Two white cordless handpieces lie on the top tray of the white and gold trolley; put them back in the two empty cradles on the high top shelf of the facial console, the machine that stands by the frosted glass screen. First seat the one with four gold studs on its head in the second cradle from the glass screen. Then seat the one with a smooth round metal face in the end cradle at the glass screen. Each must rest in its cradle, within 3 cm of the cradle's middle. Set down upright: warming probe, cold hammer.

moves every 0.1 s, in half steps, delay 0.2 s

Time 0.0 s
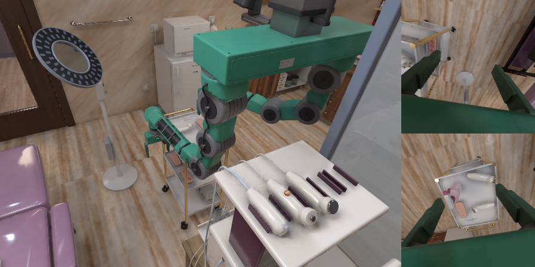C539 R522700552500600500411500455104e595661497 L454738504500600500411500455104e514684431

hold
B502498503
B506493511
B512486523
B518479535
B524473545
B529467554
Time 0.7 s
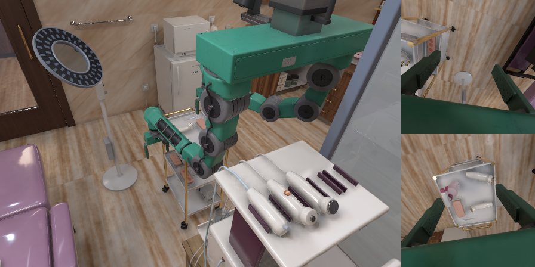C539 R519700554500600500413500451104e595661501 L454738503500600500413500451104e516684432

B533463562
B537459569
B541457574
B543455578
B544454580
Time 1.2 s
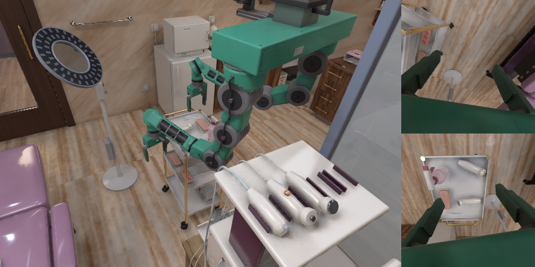C539 R505701563500600500426500433104e591661527 L452738498500600500426500433104e528684443

B543454578
B542455577
B539457573
B537460568
B533465560
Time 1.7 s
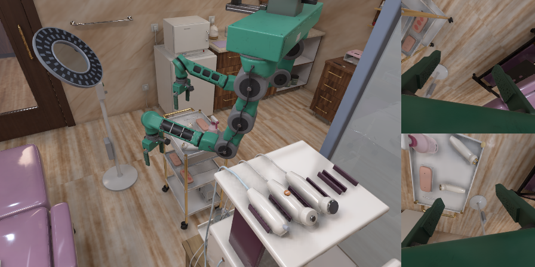C539 R483700570500600500449500414104e576661560 L451738493500600500449500414104e540684461

B528469552
B523474543
B517480533
B511487522
B505495510
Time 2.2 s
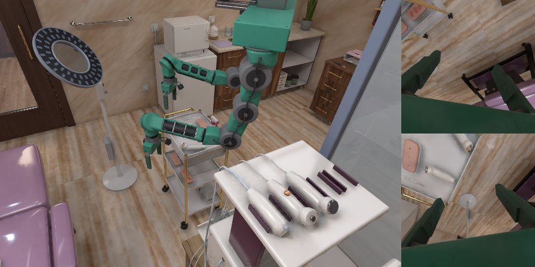C539 R467700571500600500467500406104e559661581 L451738489500600500467500406104e545684477

hold
hold
hold
hold
hold
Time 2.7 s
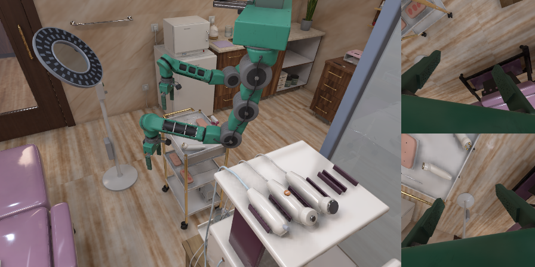C539 R465700570500600500470500405104e555661584 L451738488500600500469500405104e545684479

R507516509500494500490 L510506515500518500491
R513534522500488500472 L522512533500538500475
R525558538500478500500 L539520558500564500500
R532574551500472500460 L549526575500584500460
R537586557500468500462 L553528588500598500500
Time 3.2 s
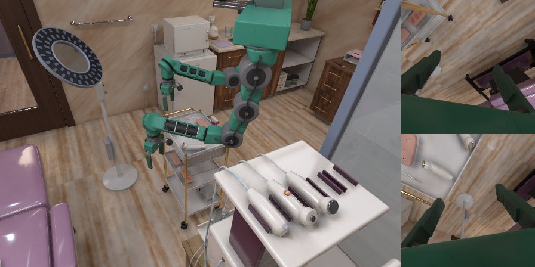C539 R466705573500600500475500403102e557662585 L454739492500600500454500411104e547684480

R539590560500466500463 L557530590500602500461
R539590560500466500500 L555530590500602500500
R539592560500466500500 L557532590500602500478
R538592562500464500500 L558532592502604498500
R541592560500464500500 L557530592502604498500
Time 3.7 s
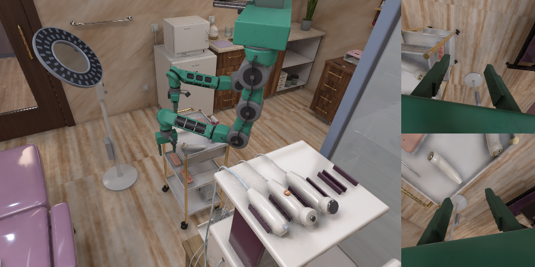C539 R475726587500600500503500400059e568671589 L467746513500600499403500475063e555685480

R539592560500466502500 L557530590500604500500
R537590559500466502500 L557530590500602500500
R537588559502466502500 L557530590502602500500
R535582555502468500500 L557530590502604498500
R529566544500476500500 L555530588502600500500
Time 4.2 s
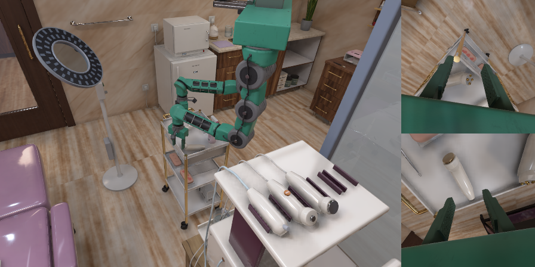C539 R485749602500600499533499406053e578676592 L482754536500600499420500560054e557685480

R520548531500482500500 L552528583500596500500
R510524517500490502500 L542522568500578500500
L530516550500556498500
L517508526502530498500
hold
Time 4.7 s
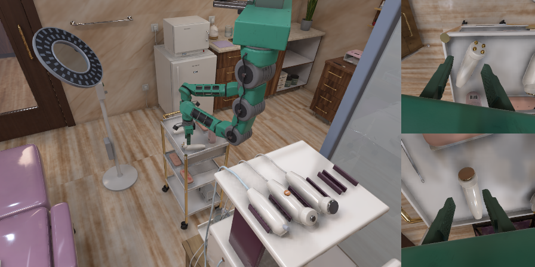C539 R490761610500600500548500412053e581678593 L494761556500600499485501599054e555685484

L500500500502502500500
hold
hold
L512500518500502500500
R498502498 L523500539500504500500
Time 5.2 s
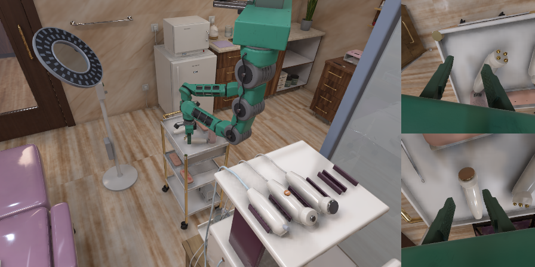C539 R490761610500600500548500412053e581678593 L495761558500600500494500600054e554685485

R489512491 L538502565500506500500
R478522483 L543508574500508500500
R473536478 L535530559
R475548479 L522552535500504500500
R486550486 L510558513
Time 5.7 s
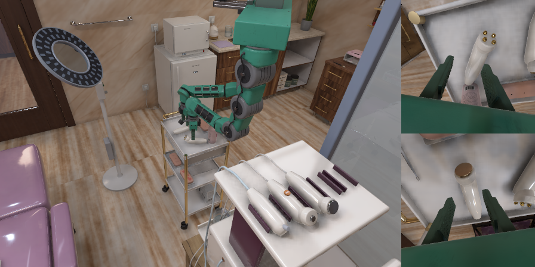C539 R488764608500600500548500412053e579678593 L503763570500600500499500600054e552684490

R493544493 L504552503
R498538500 L500544502
R500534500 L498536500
R500520500 L498522500
hold
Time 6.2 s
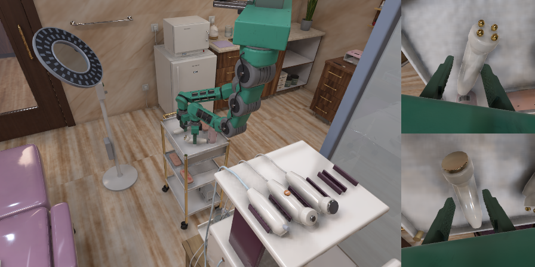C539 R485775605500600500548500412053e572678594 L505775573500600499500501600054e550683496

hold
R500500500500500500466 L500500500500500500466
hold
hold
hold
hold
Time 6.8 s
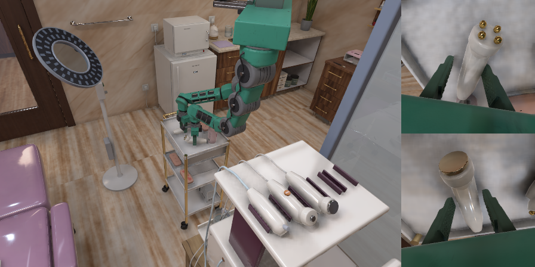C539 R485777605500600500548500412053e572678594 L504777573500600500500500600054e549683496

hold
hold
hold
hold
hold
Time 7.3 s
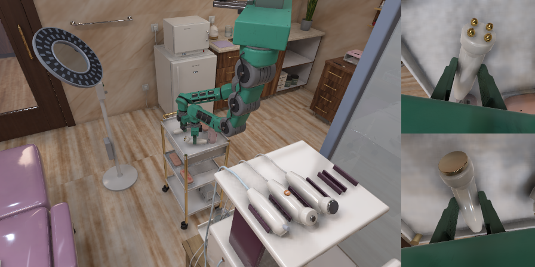C539 R485777605500600500548500412038e572678594 L504777573500600500500500600038e549683496

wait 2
R500480500 L500480500
R500460500 L500460500
R498434502 L500436500
R499420504 L498422500500500500500
R496400512500494500500 L491402507
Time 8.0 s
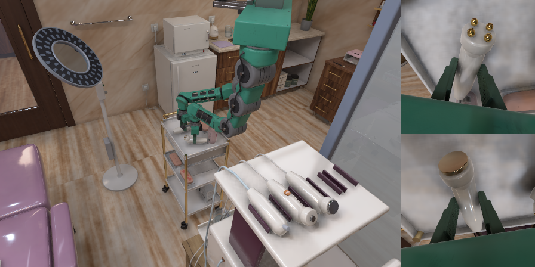C539 R485774605500600500548500412037e573678594 L504774573500600500500500600038e550683495

R495388522500488498500 L484388512500502502500
R489380539500480498500 L473380523499504504500
R485382551502472498500 L462382527499506504500
R484384560502468498500e476468513 L455384532499506504500e485488524
R484384562502466498500 L453380534499508504500e467484548
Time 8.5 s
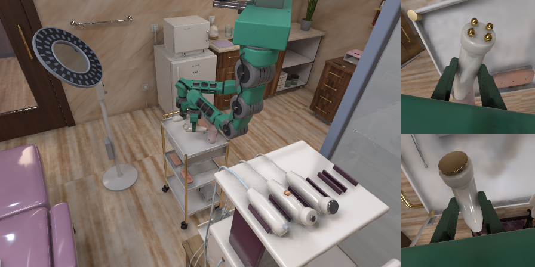C539 R484749609500600500554500416037e577676594 L502750575498600501501499600038e551683493

R486384563501466496500 L455382534497508504500
R486384563503464496500 L453380536497508504500
R484382562502462498500 L455382536499508506500
R484382560502460498500 L455382536499508504500
R486382559504456497500 L459384535499508504500
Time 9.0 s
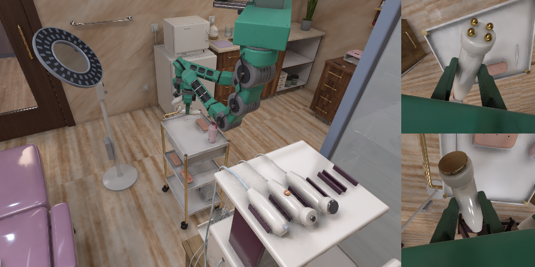C539 R481721624501600501576500435037e570668598 L491721583495600501508500600038e544678504

R485380556506454497500 L457382535500508502500
R487380555506454497500 L459382535500510502500
R487378553506452497500 L461382535502510502500
R487378553508446497500 L461382537501510504500
R490378549508440499500 L461382535501508504500
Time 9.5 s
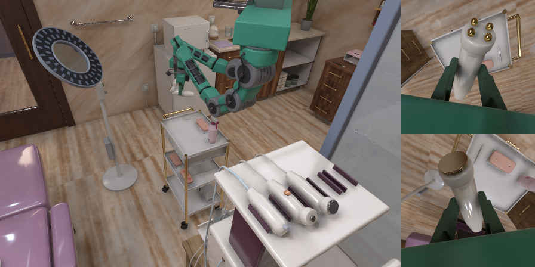C539 R478696636502600505593500463037e561655603 L482695591492600501514500599038e533666518

R490376547508434499500 L459380535501508504500
R488376545508428501500 L459382535501508504500
R488378543508422501500 L459384535501508506500
R489378539508418503500 L459382535501506506500
R491378535507416505500e489432521 L459380535503506506500
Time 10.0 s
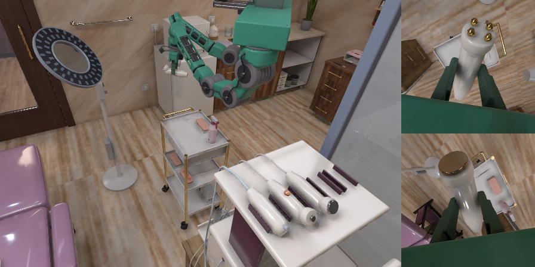C539 R474662650498599512598500519037e556636608 L471663600489599503522500597038e525644529

R492382533505416505500 L457382535503506506500
R492390529505416505500 L459386535503506508500
R493398525503418504500 L461390533503506508500
R496418518503434504500e484456526 L470408526503506506500
R496440512502452502500 L477432519501504504500
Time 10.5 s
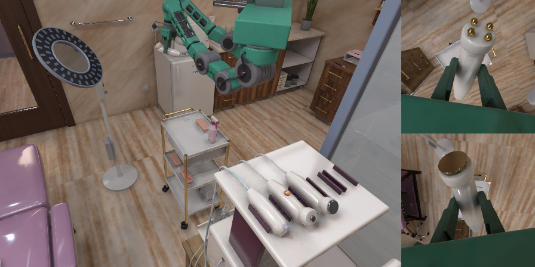C539 R472636658487599512568500573037e554618613 L462637608485599504527500596038e518618538

R497468506500474500500 L487466510
R499486504500490500500 L495484505502500502500
Le512458483
hold
R500498500 Le512454483
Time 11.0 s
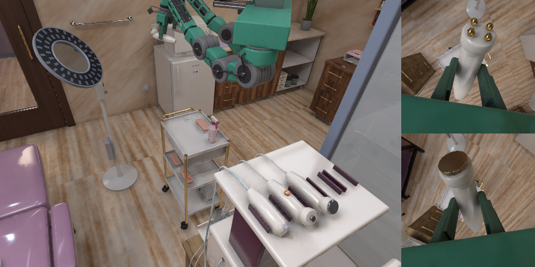C539 R471620662481598506531500595037e552609617 L456620613481598506530500595038e515605542

hold
R500498500500498500500 L500500500
B499500502
B498501508
B497501518
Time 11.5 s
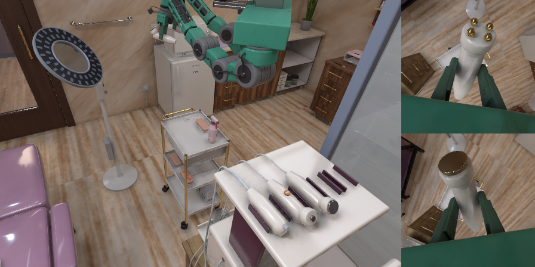C539 R471620661481598506530500595037e552609617 L456620613481598506530500595038e515605542

R498500498 B496501529
B494501538
B492501546
B490502554
B489502560
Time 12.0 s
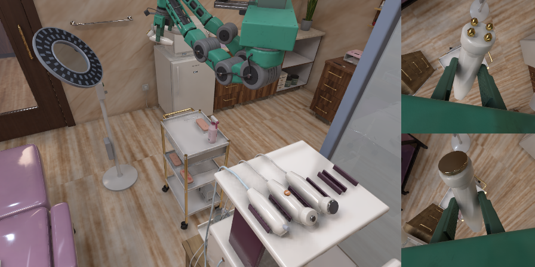C539 R463620652481598505522500597037e547609613 L452620602481598505522500597038e516605536

B489502567
L500498500498500500500 B488502573
B487502577
B486502579
B486502580
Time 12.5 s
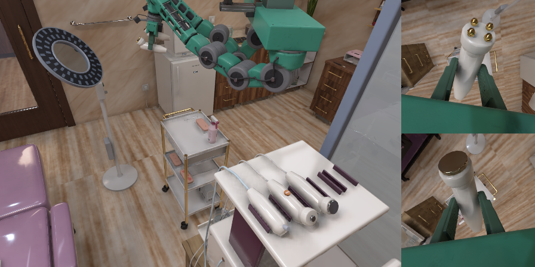C539 R444620619480598500499500600037e535609602 L445620568480598500499500600038e523605519

L500500500 B486502581
B486502580
B486502579
B487502575
B488502571
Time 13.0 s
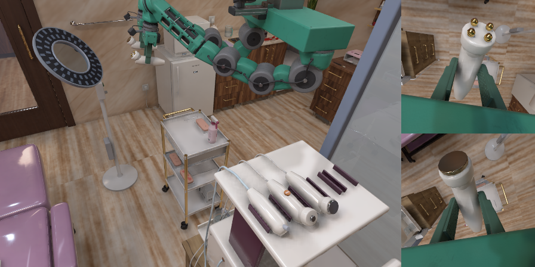C539 R432620572481598494469500595037e523609583 L448620524481598494469500595038e537605501

B489502566
B490502560
B491501552
B492501545
B494501536
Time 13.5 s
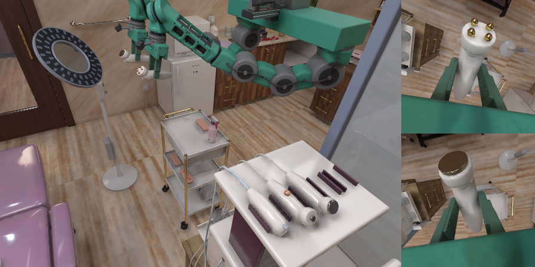C539 R433620531483598490446500584037e519609564 L461620488483598489446500584038e553605489

B496501527
B497501517
B499500508
B501499505
B503497509
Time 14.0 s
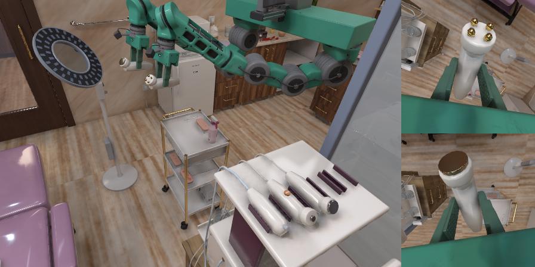C539 R437620512485598488436500577037e518609556 L469620473485598487436500577038e562605485

B504495518
B506493527
B509491535
B511489542
B513487549
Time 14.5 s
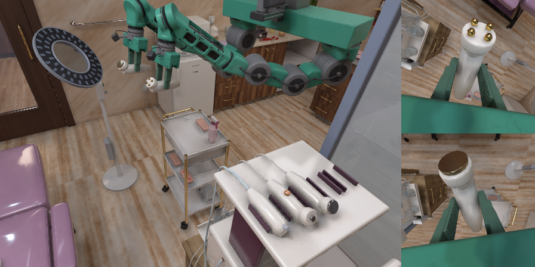C539 R436620504485598487432500573037e515609552 L471620467486598486432500573038e562605483

B514486555
B516484562
B517483567
B519482572
B520481576
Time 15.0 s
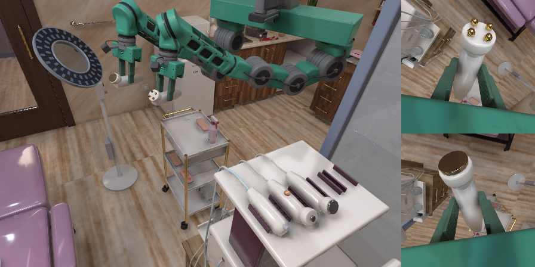C539 R435620473488598484419500559037e503609535 L476620443488598484419500559038e562605477

B521480578
B521479580
B522479582
B522479583
B522479584
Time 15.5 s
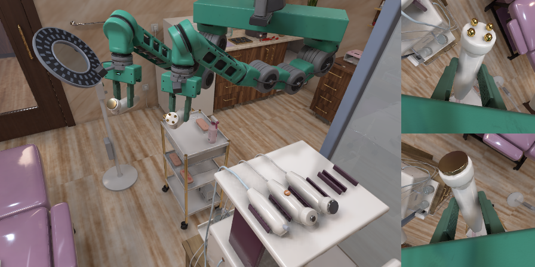C539 R444620428493598482406500534037e491609507 L491620411493598481406500534038e565605468

B522479584
B522480582
B521480579
B520481576
B519481572
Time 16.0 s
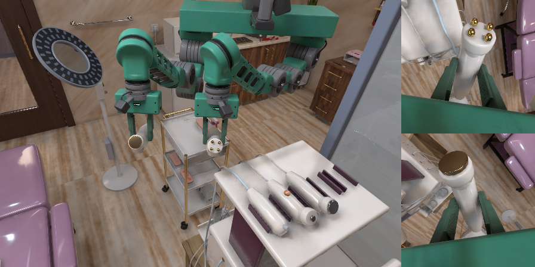C539 R465620388499598481400500506037e489609474 L515620385499598480400500506038e570605459

B518483568
B516484563
B514485557
B513487550
B511489544
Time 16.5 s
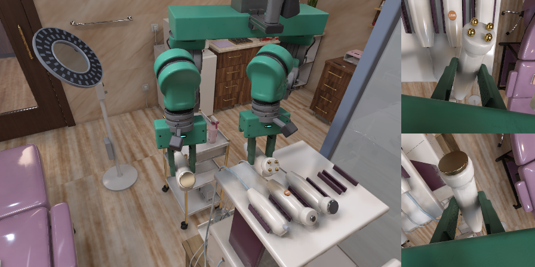C539 R498620354504598481403500476037e494609446 L547620366505598481403500477038e577605453

B509491536
B507492528
B505494521
B503496513
hold
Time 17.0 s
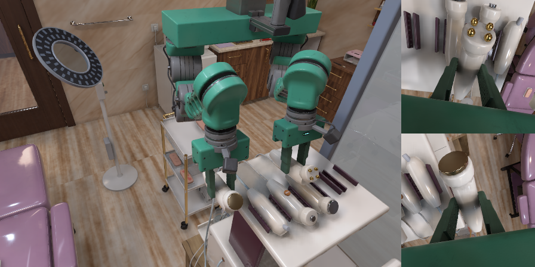C539 R518620341507598482408500462037e501609431 L565620360508598482408500462038e582605451

hold
hold
hold
L504498501
L520500505
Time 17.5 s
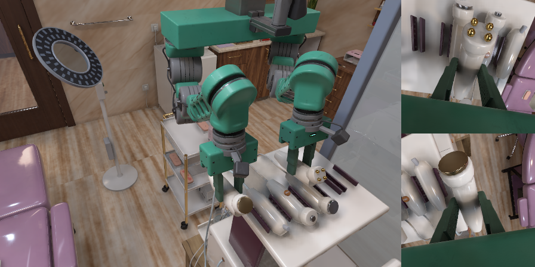C539 R521620339508598482408500460037e502609429 L568620360508598482408500460038e582605451

L541500509498498500500e521508511
L570500517498494500500e535508523
L590502522500492500500e544502530
L594512520506494503500
L585526515513496506500
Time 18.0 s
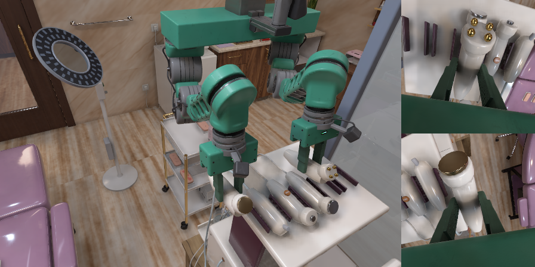C539 R521620339508598482408500460037e502609429 L578620362508598481409500458038e586606453

L556534503519496509500
L527538495521498509500
L507538493519500509500
L503540494513500508500
L503536496507500505500
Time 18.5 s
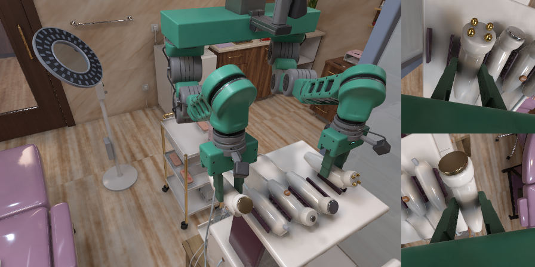C539 R521620339508598482408500460037e502609429 L592628364503600494411500455038e596604454

L503532496504500503500
L500528498
L500526500
L500518500
Le499484504
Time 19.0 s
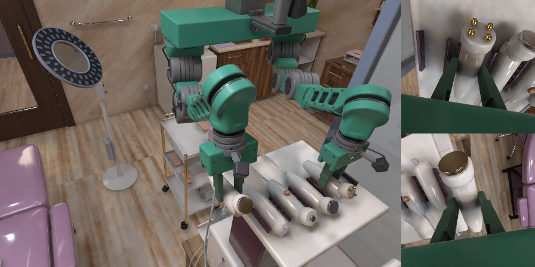C539 R521620339508598482408500460037e502609429 L593636363500600499411500455038e597606451

hold
Le502482502
Le502488500
Le502488500
Le502488500
L500500500500500500510
L500500500500500500508
hold
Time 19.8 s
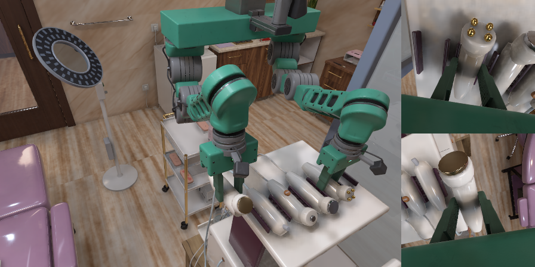C539 R521620339508598482408500460037e502609429 L593637363500600500411500455038e597607452

hold
hold
hold
R510500503 L500490500498500500500
R529500512 L500470500494500497500
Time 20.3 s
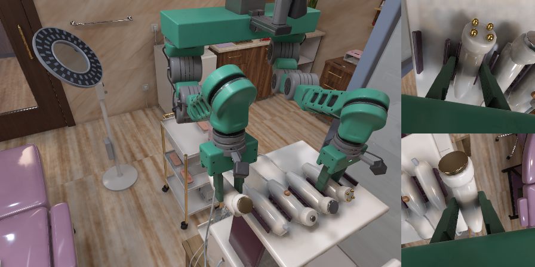C539 R521620339508598482408500460037e502609429 L593637363500600499411500455046e597607452

R550498521500498500500 L503456510489500494505
R565498527 L506454533483500490500
R571500531500498500500 L505462551479500489511
R572500532500498500500 L506476561477500489500
R573498530 L508492566479500489500e495552582
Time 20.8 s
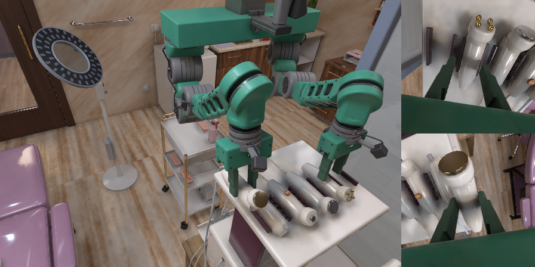C539 R531620343508598482409500459037e505610431 L593630367505599490411500455050e596607456

R571500529500498500500 L507504571481500489500
R571500529 L507506571479500487503
R573500530500496500500 L509506572478500487500
R575500530 L509506572476500487500
R578500532502498498500 L508506576474500484500
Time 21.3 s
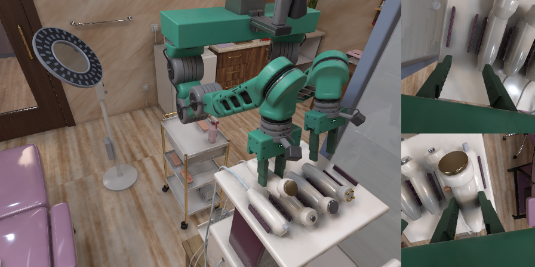C539 R549620351508598482409499458037e512610434 L595628383514595471411499455060e595622475

R582498535 L509506582472498484500
R588498536502500500500 L509506588472498484500
R598500539 L509506600474498486500
R607500542500498500500 L510508610478500487500
R611500543 L509508614483500490500
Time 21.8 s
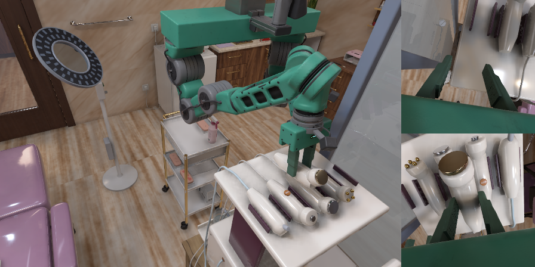C539 R570620359508598484410500456037e520610436 L597629403525582449411500455060e595642498

R613500543498498498500 L508510610489500492500
R610504541 L506508592493498495500
R604510536500498500500e554492505 L505508567
R582526521509498505500 L503506537
R558542506521500509500 Le497524492
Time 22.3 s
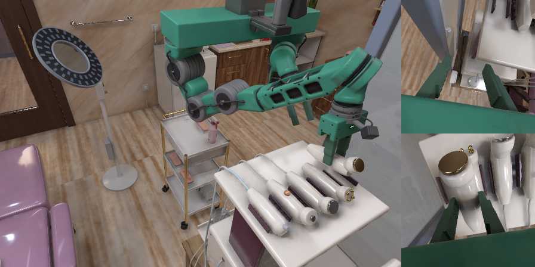C539 R597621370508598484411500455037e534609437 L599630429530573439411500455060e600655524

R529550496523500509500 Le493524479
R511546493517500506500 L500502498500500500500
R501540494511500506500 L500500500
R501534496
R500528498
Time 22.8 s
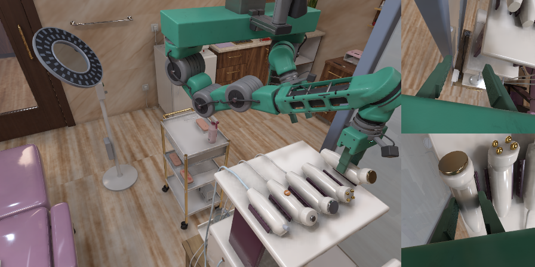C539 R607631371501600498411500455037e543604433 L599631431531573439411500455060e601656528

R500528498
R498518500
hold
R500498500
R500500500502500500500
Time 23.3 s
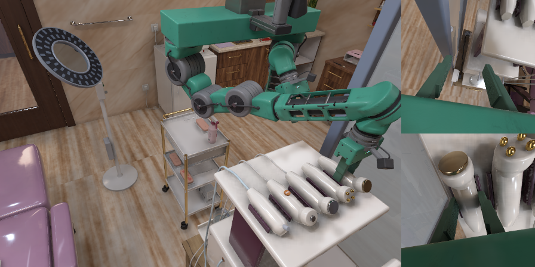C539 R607637371500600499411500455037e543608432 L599631432531573439411500455060e601657528

hold
hold
R500500500500500500510
R500500500500500500509
hold
hold
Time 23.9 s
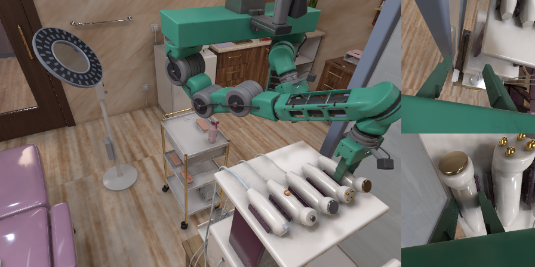C539 R607638371500600500411500455037e543608432 L599631432531573439411500455060e601657528

hold
hold
R502490498496500499500
R503470496492500497500
R498446498483500492505
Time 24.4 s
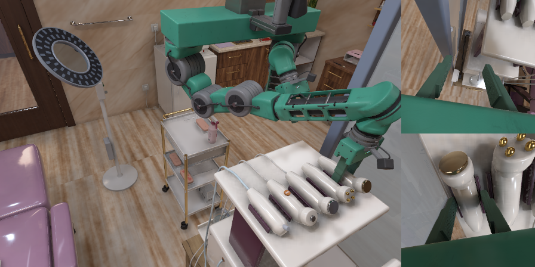C539 R607637370500600500411500455046e543607432 L599631432531573439411500455060e601657528

R492426501476500487500
R483418510470500484517
R474420517468500484500e466522544
R465430522466500483525e459524551
R462432525468500484500
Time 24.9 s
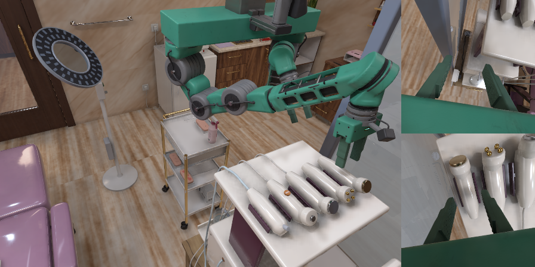C539 R605622371510598482411501455053e540609436 L599631432531573439411500455060e601657528

R467438524472500486514
R473450519477500489500
R482472512485500494500
hold
hold
